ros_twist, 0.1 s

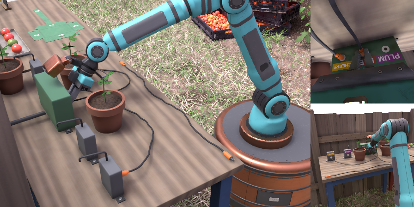R 933 -310 851, 62 -7 -78, 11 99 0, 13. Camera 1392 873 1661, -49 -66 -57, -79 61 -2

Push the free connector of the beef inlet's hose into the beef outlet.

twist: {linear: {x: 0.000, y: 0.000, z: 0.000}, angular: {x: 0.00, y: 0.00, z: 0.00}}
gripper: {position: 0.030}
